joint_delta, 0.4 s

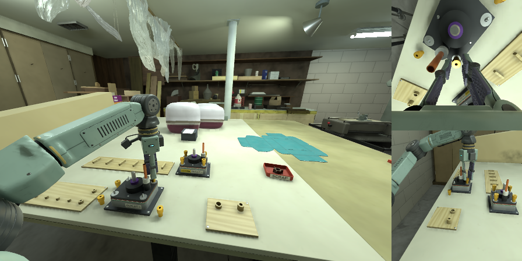R joints -47 122 72 87 58 107 -145, 697 -44 92, 0 0 -100, 100 9 0, 24. Torso joints 599. Base. Camera 242 -35 376, 89 -36 -28, -37 -93 0

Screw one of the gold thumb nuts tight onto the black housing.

R495507504502492494348490 B500500500
